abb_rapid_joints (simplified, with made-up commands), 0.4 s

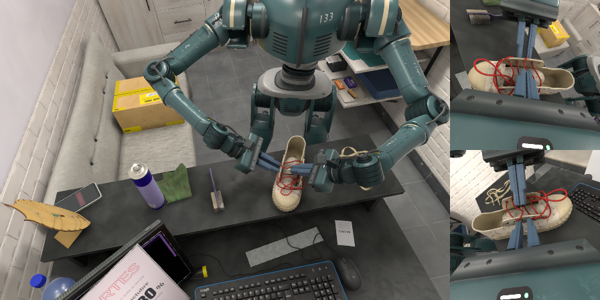R joints 68 47 -85 100 -59 40 -50, 459 -39 68, 3 84 -54, 98 -13 -15, 10. L joints 59 29 -61 79 -67 78 -62, 468 21 79, -31 -76 -57, -95 26 17, 1. Torso joints 486. Base. Camera 951 -30 785, -59 -19 -79, -20 98 -9
T_ROB_R: MoveAbsJ [68.5,46.8,-85.4,99.7,-58.6,40.0,-49.9], v10, fine, tool0;
T_ROB_R: g_MoveTo 10.1;
T_ROB_L: MoveAbsJ [59.2,28.8,-61.1,78.5,-66.6,78.0,-61.6], v10, fine, tool0;
T_ROB_L: g_MoveTo 0.9;
Set_torso [486.4];
Set_base [0.0,0.0,0.0];

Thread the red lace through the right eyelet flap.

T_ROB_R: MoveAbsJ [68.6,46.8,-85.4,100.0,-58.7,39.8,-49.7], v10, fine, tool0;
T_ROB_L: MoveAbsJ [59.3,28.3,-61.3,78.4,-66.8,77.7,-61.3], v20, fine, tool0;
T_ROB_L: g_MoveTo 0.0;
